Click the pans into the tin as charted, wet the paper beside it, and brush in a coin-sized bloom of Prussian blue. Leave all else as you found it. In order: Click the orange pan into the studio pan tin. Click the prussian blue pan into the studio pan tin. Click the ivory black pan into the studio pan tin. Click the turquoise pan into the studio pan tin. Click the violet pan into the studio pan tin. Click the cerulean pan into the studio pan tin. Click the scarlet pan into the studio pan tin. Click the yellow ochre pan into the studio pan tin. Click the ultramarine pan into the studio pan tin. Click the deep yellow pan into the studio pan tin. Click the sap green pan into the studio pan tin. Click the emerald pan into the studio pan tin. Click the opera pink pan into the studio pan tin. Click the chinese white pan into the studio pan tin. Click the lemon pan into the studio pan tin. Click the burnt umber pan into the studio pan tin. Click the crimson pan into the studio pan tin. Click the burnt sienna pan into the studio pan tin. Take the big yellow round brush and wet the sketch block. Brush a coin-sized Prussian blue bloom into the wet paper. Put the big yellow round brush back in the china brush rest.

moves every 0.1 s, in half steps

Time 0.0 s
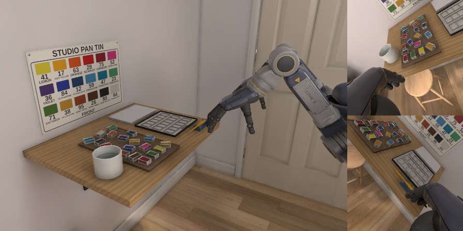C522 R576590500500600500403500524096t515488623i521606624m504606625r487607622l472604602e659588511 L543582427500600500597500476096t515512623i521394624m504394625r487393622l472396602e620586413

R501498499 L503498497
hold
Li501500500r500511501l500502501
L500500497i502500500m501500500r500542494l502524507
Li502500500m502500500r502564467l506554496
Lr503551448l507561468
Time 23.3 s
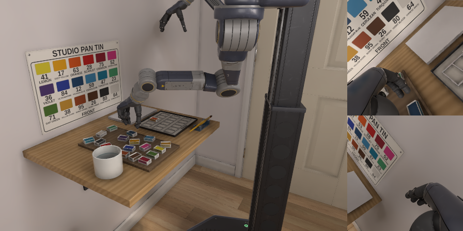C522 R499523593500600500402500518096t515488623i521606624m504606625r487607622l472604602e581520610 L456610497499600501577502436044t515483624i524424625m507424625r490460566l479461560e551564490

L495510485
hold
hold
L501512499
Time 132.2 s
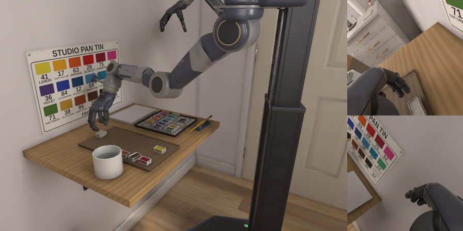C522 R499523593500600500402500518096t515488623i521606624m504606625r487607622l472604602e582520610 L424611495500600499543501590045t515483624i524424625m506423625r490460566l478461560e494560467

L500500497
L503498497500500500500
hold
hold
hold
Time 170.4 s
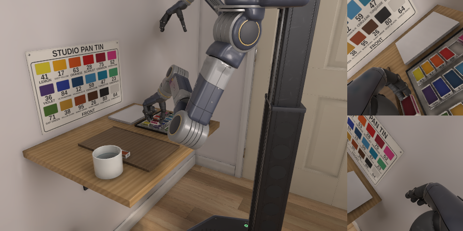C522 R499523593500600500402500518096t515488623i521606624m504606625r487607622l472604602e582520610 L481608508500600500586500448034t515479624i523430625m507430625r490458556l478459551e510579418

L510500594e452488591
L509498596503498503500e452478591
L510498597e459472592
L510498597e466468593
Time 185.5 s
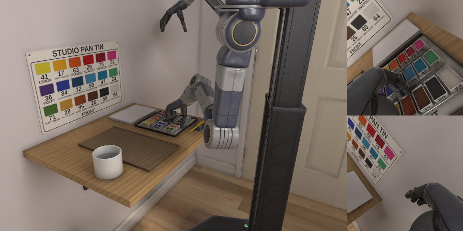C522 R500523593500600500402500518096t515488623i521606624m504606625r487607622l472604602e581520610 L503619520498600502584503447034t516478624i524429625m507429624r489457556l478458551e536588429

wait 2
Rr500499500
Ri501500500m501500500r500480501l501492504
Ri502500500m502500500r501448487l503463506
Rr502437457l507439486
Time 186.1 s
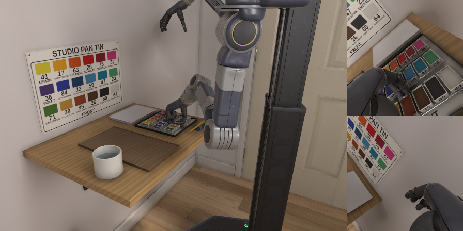C522 R500523593500600500402500518096t515488623i522605624m505606625r488582622l473592608e581520610 L503619520498600502584503447034t516478624i524429625m507429624r489457556l478458551e536588429

Ri502500500r502458447l506446460
Rr502486460l505473456
Rr501499487l501496474
Rr500500498l500500491
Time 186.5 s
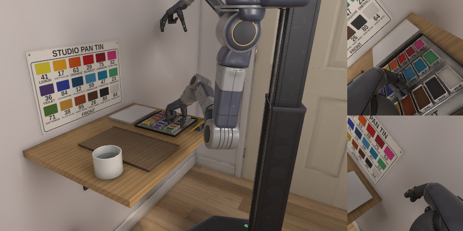C522 R500523593500600500402500518096t515488623i524605624m506606625r490540569l479538565e581520610 L503619520498600502584503447034t516478624i524429625m507429624r489457556l478458551e536588429

Rt500504501i500493501m500496500r500500497l500501494 L501516499t501478494i499510498m499510497
R501502496500496500500t500512501i500485501m500488500 L503508497t500492499i500504500m500503500
R504508490500490500500t500511501i500486501m500488500 L503500497t500501500i500499500m500499500
R507514483500484500500t500513500i500489500m500488500 L503496497t500502500i500498500m500498500
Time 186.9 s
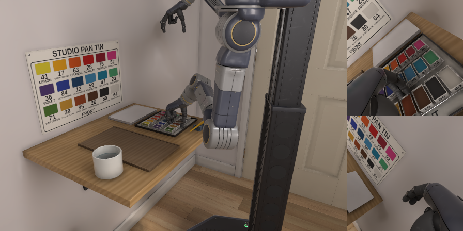C522 R500523592500600500401500516086t515496624i524594626m506599625r490540566l479539560e582522610 L503619520498600501585502447035t516479624i524428625m506428625r489457556l478458551e535588429

R513520474500478500500t500512500i500489500m500488500 L503496497t500503500i500497500m500497500
R518526468500470500500t500513500i500489500m500488500 L503494497t500503500i500497500m500497500
R520530465500464500500t500513500i500489500m501488500 L503490497
R519534463500462500500t500511500i500488500m501488500 L501480499t500502500i500499500r500502503l500501503
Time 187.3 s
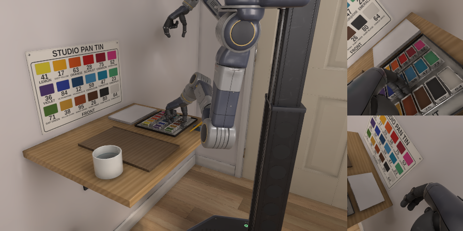C522 R503529586500600500400500493053t515512624i524579626m506582625r490540566l479539559e582530608 L503618520499600501585502447043t516483624i524424625m507425625r489457556l478458551e534588429

R517536462500462500500t500510500i500495500m500488500e506540487 L501472499t499501500r501503504
R517534462500464500500t500509500i500494500m500495500 L501470499t499500500r501503504l501502506
R519534463500464500500t500502500m500495500 L500470497m500499501r500501505l501501503
R519534463500462500500t500503500 L500456494r500500504l500500503
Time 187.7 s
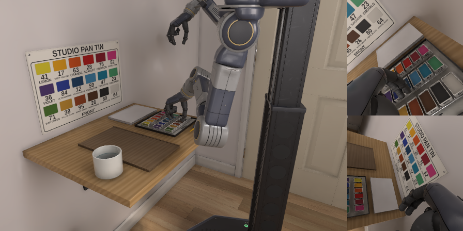C522 R506537579500600500406500465033t515523624i524570626m506572625r490540566l479539559e583539605 L503611520498600501584502447044t515483624i524424625m507424625r490460561l479460556e528587430

R519534463500462500500t500503499i500497499m500496499 L499438486r500499503l500500502
R519534463500462500500t501512497i499493498m500494498r500500498l500500498 L493438457r500500502e497500492
R518532465500464500500t500502500i500498500m500499500r499500500l500499500 L486450429r500500502e556512472
R515526468500470500500t500506499i500497499m500497499r500500499l500500499 L486464429500496500500l500500501e624516487
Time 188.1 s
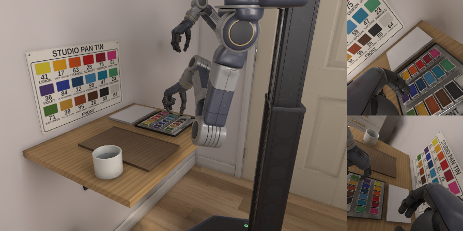C522 R510545572500600500420500440021t516530623i523565624m507566624r490540565l478539558e582547602 L501599511499600501585502447044t515483624i524424625m507423626r490460565l478460558e530588428

R514520472499476499500t499495502i500504501m500503501r500500501l500500501 L491478438500492500500e661508514
R513518479500480500500 L491490441499490501500e647494521
R513522479500476500500r500500501 L487494433499490501500l501501501
R514528472500470500500t500498500 L480490413499486499500
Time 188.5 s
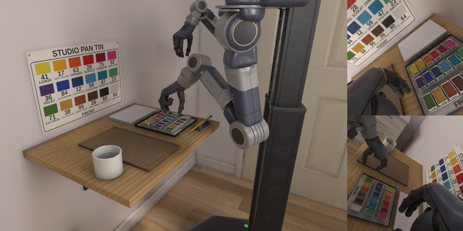C522 R512549567500600500430500428027t515526625i523568625m507568625r490540566l478539559e581551600 L499596500499600501587502451044t515483624i524424625m507423626r490460566l478460559e561587432

R516534464500464500500l501500500e496522486 L478488398499484499500
R517534459500462500500 L478486395499484501500
R519532463500464500500e498514490 L479484396499482501500
R518534465500464500500e508500497 L478484398500482500500
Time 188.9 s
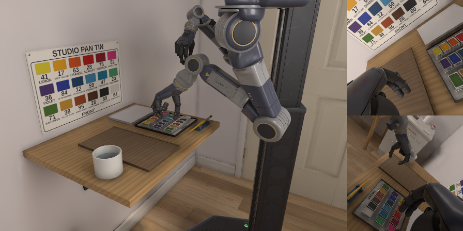C522 R516556560500600500452500412029t515525624i523569625m507569625r490540566l479539559e580556597 L494593479499600501593501462044t515483624i524424625m507423626r490460566l479461559e577581435

R518534465500462500500e510492501 L478484398500484500500
R519534463500462500500e509488505 L478484398499484499500
R519534463500464500500e500494503 L478486398499482499500
R518534465500464500500e498492506 L478486398500482500500
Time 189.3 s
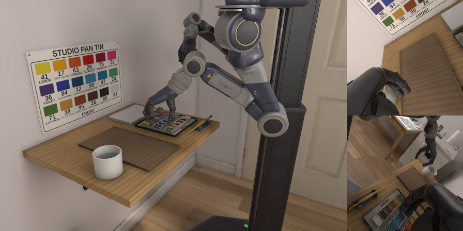C522 R520565552501600500482500402029t515525624i523569625m507569625r490540566l479539559e582554598 L489589454500600501597501476044t515483624i524424625m507423626r490460566l479461559e577581441

R516534464500462500500e492486512 L478484398500484500500
R516534464500462500500e488478516 L478484398499484499500
R519534463500464500500e485480516 L477484397499484499500
R519534463500464500500e478494510 L477486397500482500500
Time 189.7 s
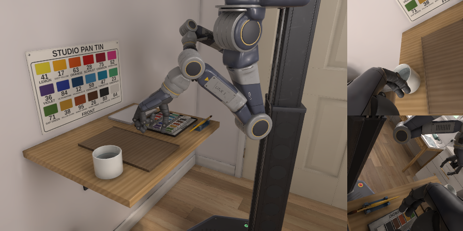C522 R524573544501600501511500401029t515525624i523569625m507569625r490540566l479539559e579550601 L483585431500600500599500488044t515483624i524424625m507423626r490460566l479461559e562586443

R519532463500462500500 L479486396500482500500
R519532463500462500500 L479484396499484499500
R518534465500464500500 L478484398499484499500
R518534465500464500500 L478484398499482501500
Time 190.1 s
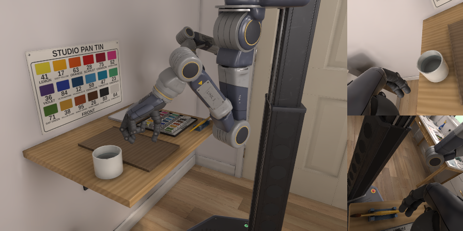C522 R527581536501600501539500408029t515525624i523569625m507569625r490540566l479539559e571553601 L478582409500600500600500501044t515483624i524424625m507423626r490460566l479461559e544589435

R518534465500464500500 L481486403499484501500
R519536466499462501500 L485486417499486499500
R518538471499462501500 L489490437499488499500
R517540472500464500500 L492492458
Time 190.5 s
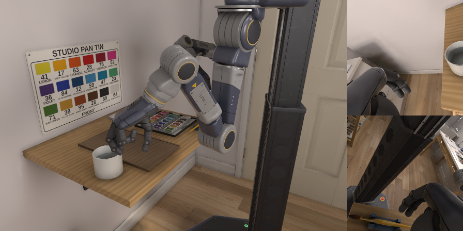C522 R531588530500600501561500421029t515525624i523569625m507569625r490540566l479539559e562556600 L475580392500600500599500511044t515483624i524424625m507423626r490460566l479461559e533588425

R514542475500464500500 L497494476499496501500
R512546481500462500500
R509550487500468500500 L501500499
R505556494500482500500 L501500501500500500500
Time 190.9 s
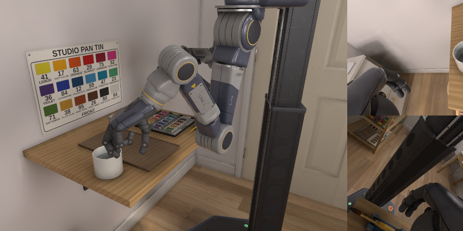C522 R533599525501600501582500442029t515525624i523569625m507569625r490540566l479539559e552558597 L474579388500600500599500513044t515483624i524424625m507423626r490460566l479461559e531587424

R503554497
R503542500
R501524501
R501510501
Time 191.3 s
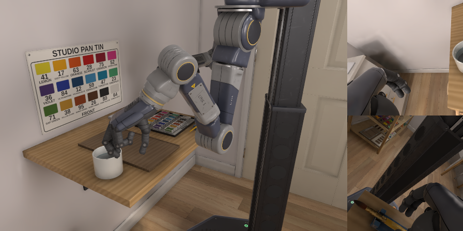C522 R533609525501600501583500445029t515525624i523569625m507569625r490540566l479539559e553560596 L474579388500600500599500513044t515483624i524424625m507423626r490460566l479461559e531587424

hold
hold
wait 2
R503498500 L503500500
L504500501
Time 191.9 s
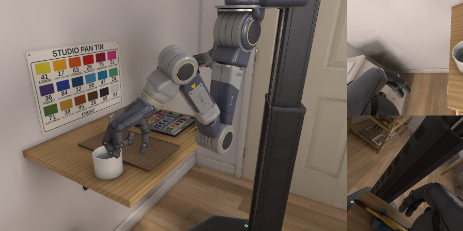C522 R533609525500600501583500444029t515525624i523569625m507569625r490540566l479539559e553560596 L474579388500600500599500513044t515483624i524424625m507423626r490460566l479461559e531587424

R503498500
hold
hold
R501516499
R503532497
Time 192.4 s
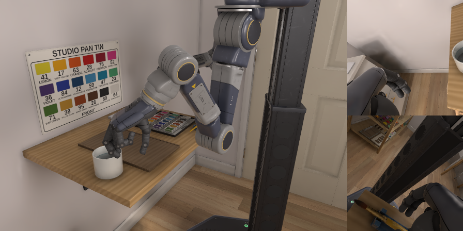C522 R533610524500600501583500444029t515525624i523569625m507569625r490540566l479539559e553560596 L474579388500600500599500513044t515483624i524424625m507423626r490460566l479461559e531587424

R504536498
R503532500
R501522501
R503512500
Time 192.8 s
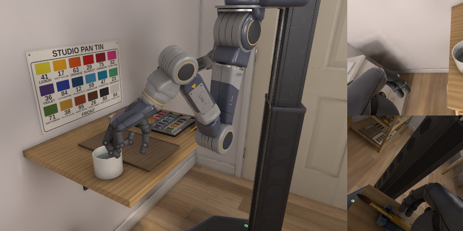C522 R534617524501600501583500444029t515525624i523569625m507569625r490540566l479539559e554561596 L474579388500600500599500513044t515483624i524424625m507423626r490460566l479461559e531587424

hold
hold
hold
Rt500505500i500495500m500495500
hold
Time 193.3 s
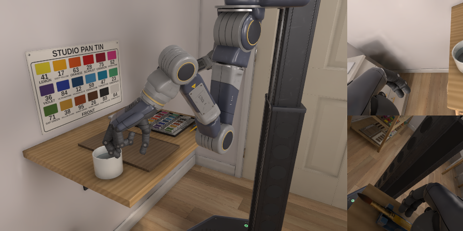C522 R534618524501600501583500444024t515527624i523566626m507567625r490540566l479539559e554561596 L474579388500600500599500513044t515483624i524424625m507423626r490460566l479461559e531587424

Rt500505500i500495500m500495500
Rt500504500i500495500m500495500
Rt500504500i500495500m500495500
Rt500504500i500494500m500495500
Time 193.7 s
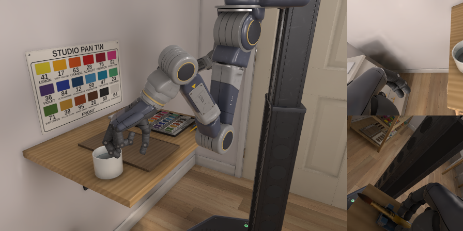C522 R534618524500600501583500444013t515532624i523560626m507560625r490540566l479539559e554561596 L474579388500600500599500513044t515483624i524424625m507423626r490460566l479461559e531587424

Rt500504500i500494500m500495500
Rt500504500i500494500m500495500
Rt500501500i500498500m500499500
Rt501506498i499497499m500498499r500500499
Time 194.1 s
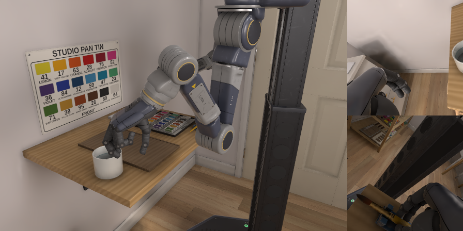C522 R534617524501600501583500444009t515533625i524557626m507558626r490540566l479539559e554561596 L474579388500600500599500513044t515483624i524424625m507423626r490460566l479461559e531587424

Rt501512495i499495497m499496497r500500497l500500498
Rt502516495i499493497m499494497
R501494501t501514495r500500497l501500497
R501482501i498492497m500493497r500500497
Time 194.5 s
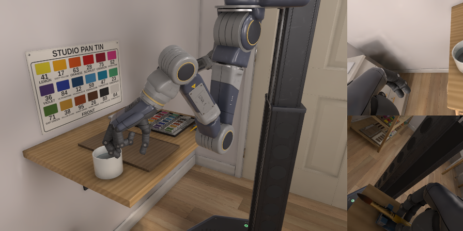C522 R534617524500600501583500444007t515535624i524557626m506557625r490540563l479539557e554561596 L474579388500600500599500513044t515483624i524424625m507423626r490460566l479461559e531587424

R503480500499498501500i498492497l501501498
Rr500500497l500500498
R501498499500500500500
Rr500501497l500500498
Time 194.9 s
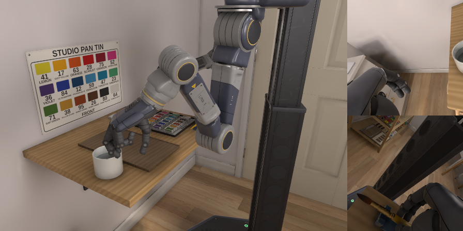C522 R534615524500600501583500445007t515535624i524557625m507557625r490540560l479539554e554561596 L474579388500600500599500513044t515483624i524424625m507423626r490460566l479461559e531587424

hold
R501494501r500501498l500501498
R501482501
R501464501499502501500r500501498l500501498
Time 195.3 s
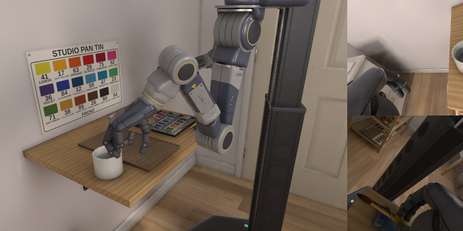C522 R534612524500600500583500445007t515535624i524557625m507557625r490541557l478541552e554560596 L474579388500600500599500513044t515483624i524424625m507423626r490460566l479461559e531587424

R500444503495504503500
R487430494489508506500
R470426479486512509500r499502499l500501500
R454436459484514512500
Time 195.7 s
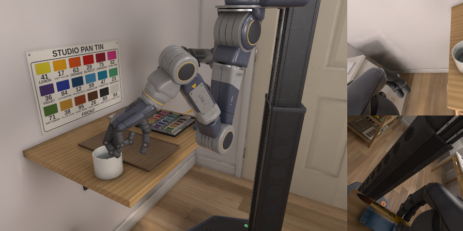C522 R529597521494600492579500439007t515535624i524557625m507557625r490543556l478542551e555559597 L474579388500600500599500513044t515483624i524424625m507423626r490460566l479461559e531587424

R438458443481514515500
R429474435480516517500
R426480432481516518500
R428480431483516519500
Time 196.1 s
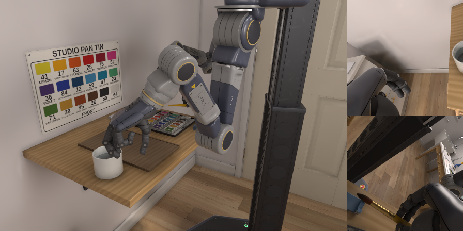C522 R512591507480596480572500430007t515535624i524557625m507557625r490543556l478542551e546564591 L474579388500600500599500513044t515483624i524424625m507423626r490460566l479461559e531587424

R428480431481518521500e458516469
R428482431481518521500e463514470
R429482432481518521500e465514467
R431484431482518524500e469516465
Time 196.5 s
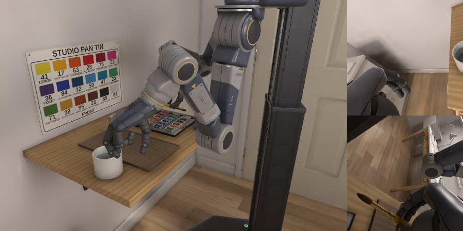C522 R498587493466590472563500422007t515535624i524557625m507557625r490543556l478542551e536567584 L474579388500600500599500513044t515483624i524424625m507423626r490460566l479461559e531587424

R430484428482518524500e468514464
R430484428483518525500
R432484426485518526500
R433486425485518526500
